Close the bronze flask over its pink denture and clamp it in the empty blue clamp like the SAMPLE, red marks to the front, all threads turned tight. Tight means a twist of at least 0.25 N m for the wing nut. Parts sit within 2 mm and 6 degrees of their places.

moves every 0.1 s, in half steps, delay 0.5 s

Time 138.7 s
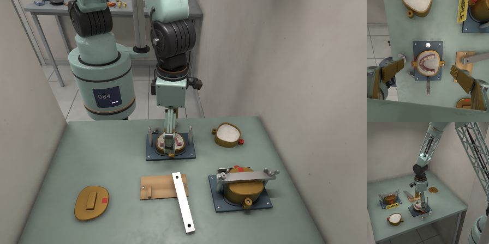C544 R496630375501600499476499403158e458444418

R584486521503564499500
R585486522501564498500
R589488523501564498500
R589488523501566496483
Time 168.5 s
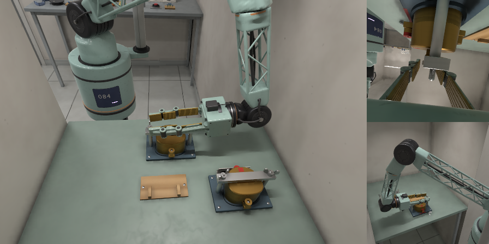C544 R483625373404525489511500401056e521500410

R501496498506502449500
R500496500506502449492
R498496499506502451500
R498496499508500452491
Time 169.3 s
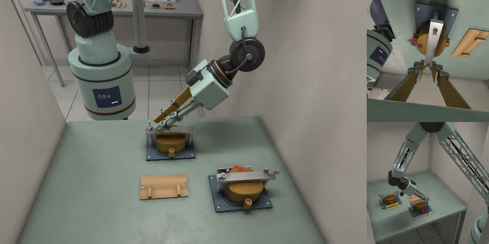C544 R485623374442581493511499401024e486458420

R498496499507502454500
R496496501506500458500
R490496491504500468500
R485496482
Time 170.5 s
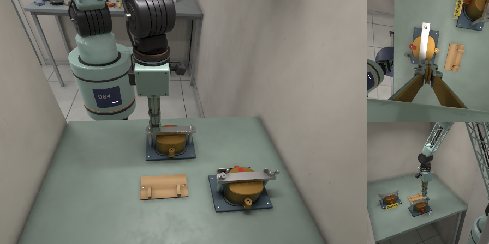C544 R479622365501600501510501401000e444438419

R519500557501510504500
R525500559501510504500
R537500535501508503500
R552500501503508499500
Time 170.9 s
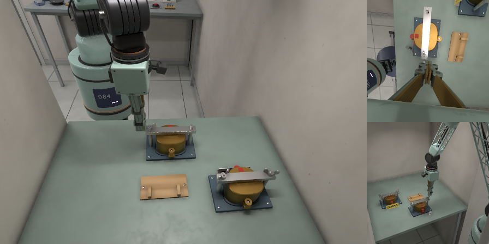C544 R467622370502600500503499400000e437435422

R563502475504508499500
R561502470504508499500
R538502462501508498500
R499500451499510496500
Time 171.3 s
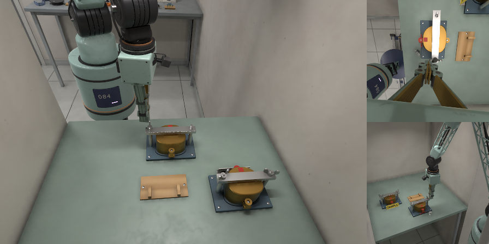C544 R472622380500600498496498400000e441433428

R473500447499510496500
R466502444499508497500
R459500472498508499500
R448500506498510499500
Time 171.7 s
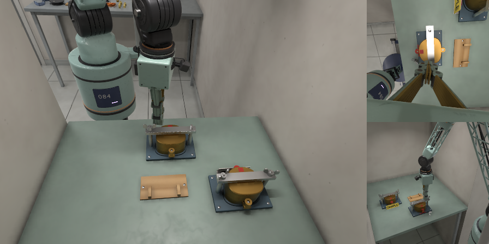C544 R484622374498600500489500401000e448437424

R441498531497510501500
R440500541497508501500
R468500544499508502500
R505500548501510503500
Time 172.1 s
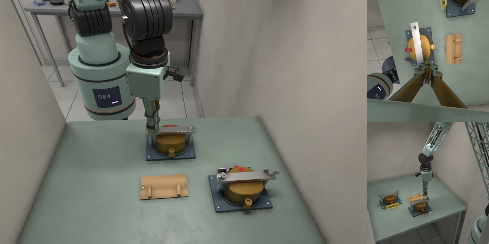C544 R477622364500600501482501402000e443438418

R534502551501508504500
R541500549501508503500
R545500523502508501500
R549500485503508499500
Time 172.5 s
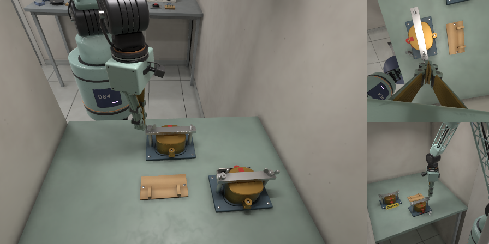C544 R467622373502600499474500403000e437435423

R541500471503506499500
R520500484503504499500
hold
hold
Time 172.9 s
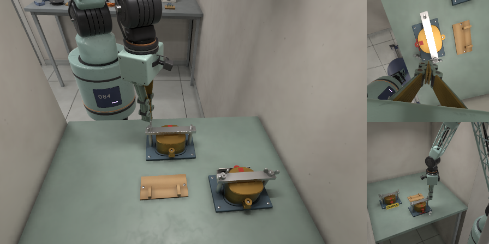C544 R474622381500600498469498405000e442434428

R520500479501502498500
R534500461500506500500
R511502453500510500500
R475502456500510500500
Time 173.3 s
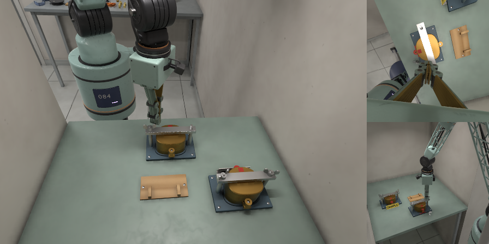C544 R480622377499600500466500406000e445436425

R454500455499508497500
R453500463498508499500
R452500499497510501500
R452502530497510501500
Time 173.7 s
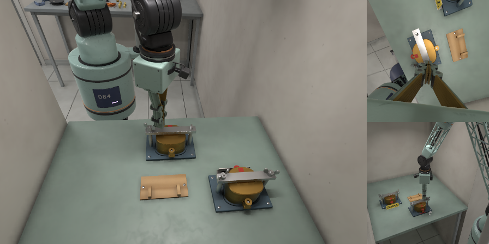C544 R483622371499600501462500408000e447438422

R451500551497508501500
R461500554497508501500
R497500547499510502500
R530500542501510503500
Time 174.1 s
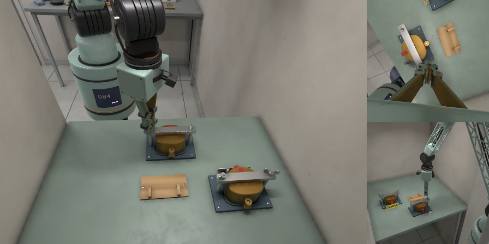C544 R472623366501600501454501411000e441438418

R551500536503508503500
R553500530504508501500
R548500495502508501500
R542500461503508499500
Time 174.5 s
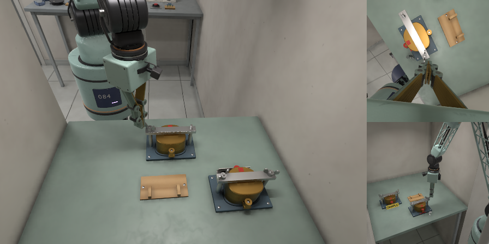C544 R467622375501600499449500414000e438434424

R538502441503510499500
R530502441503510499500
R499502451501508498500
R463500465499508497500
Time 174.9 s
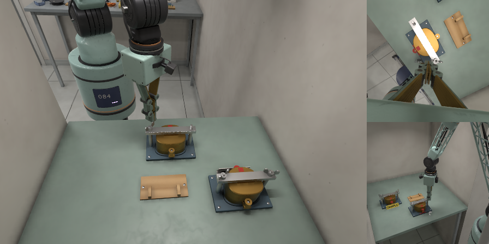C544 R479622379499600499443498418000e444435427

R444498471497510497500
R444500479496510499500
R453500510497508501500
R464500545497508501500
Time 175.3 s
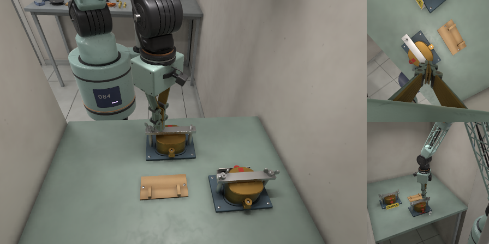C544 R483623369499600501438500422000e447439420

R469500561497508501500
R477500562499508502500
R510500547501510503500
R542500531503510503500
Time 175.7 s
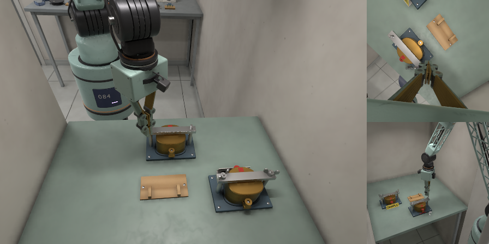C544 R471623365501600501432501426000e440437418

R558500521504508501500
R559500513504508501500
R546502483503508499500
R532502449503508499500
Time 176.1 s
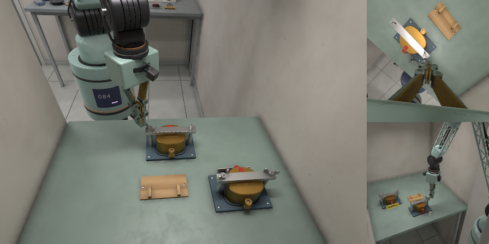C544 R468623377501600498427500432000e439434426

R520502433503510497500
R516498438501510496500
R508484465
R501470492496500499517
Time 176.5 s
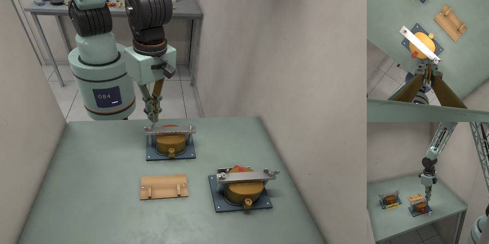C544 R480623378499600499422499437000e446435426

R482476515
R465494522498500499528
R461502521
R468502519
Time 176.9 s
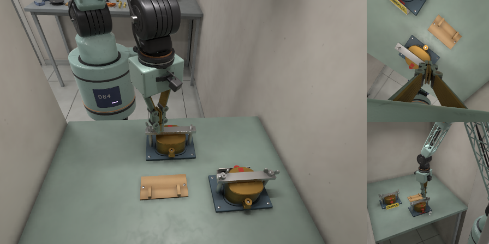C544 R483622367500600502419501441000e446438420

R481502513
hold
hold
hold
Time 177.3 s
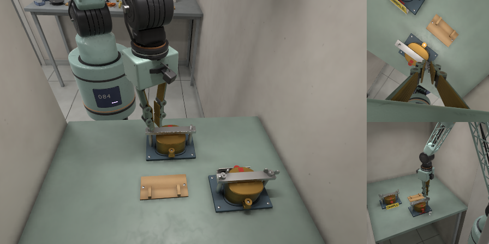C544 R477619371501600500419501441028e442435425

R500508500499498502491
R500514500500496500500
R500518500500494500500
R500516500500500500500
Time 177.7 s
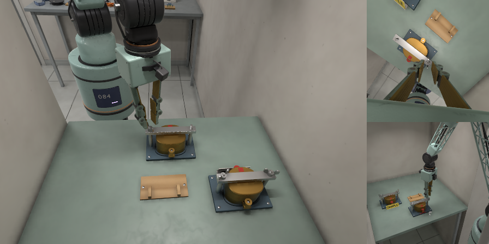C544 R475619373501600500419500441028e440434425

R502510501500532500500
R500502500500564500500
R498500499500578500500
R500500500500578500500
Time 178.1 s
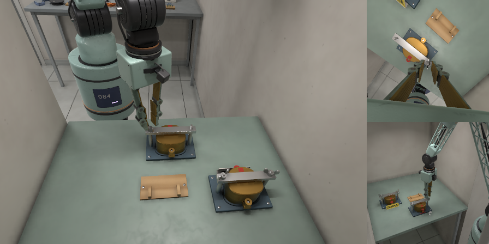C544 R475621372500600500421500439019e442436423

R500500500500578500500
R500500500500580500500
R500500500500580500500
R500500500500578500500
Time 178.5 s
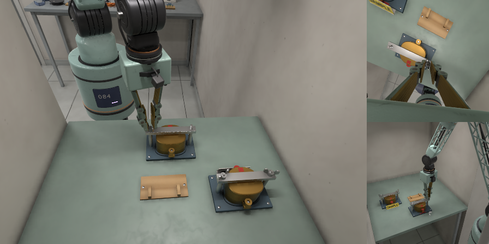C544 R475623372500600500403500474019e443436422

R500500500500578500500
R500500500500580500500
R500500500500580500500
R500500500500562500500
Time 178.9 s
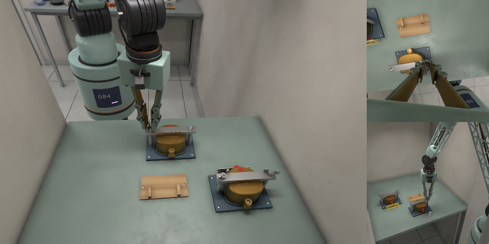C544 R475623372500600500406500534019e443436422

R500500500500530500496
hold
hold
hold
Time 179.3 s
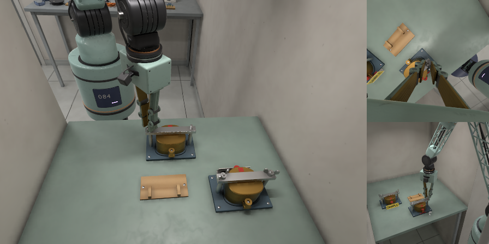C544 R475623372500600500441500581021e443436422

hold
R500500500500482500514
R500498500500460500518
R500492500500464500500
R499484502501474498500
R499472508501466498500
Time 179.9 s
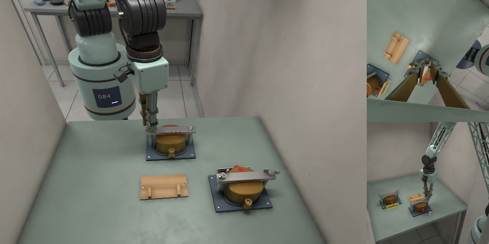C544 R475623372500600500449500586021e443436422

R501466515503452497500
R504476531503440497500
R507490542504432495510
R508500551504428493500
